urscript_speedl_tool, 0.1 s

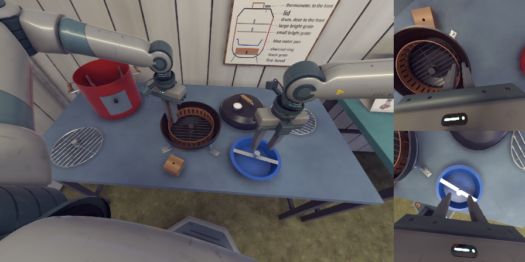R 230 459 292, 0 100 0, 100 0 6, 50. L -103 478 442, 1 100 0, -90 0 44, 16. Camera 580, 0 79 62, 100 0 0

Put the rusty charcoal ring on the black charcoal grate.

speedl(in_tool([0.000, 0.000, 0.000, 0.00, 0.00, 0.00]), a=5) # right
rq_move(155) # right
speedl(in_tool([0.000, 0.000, 0.000, 0.00, 0.00, 0.00]), a=5) # left
rq_move(224) # left
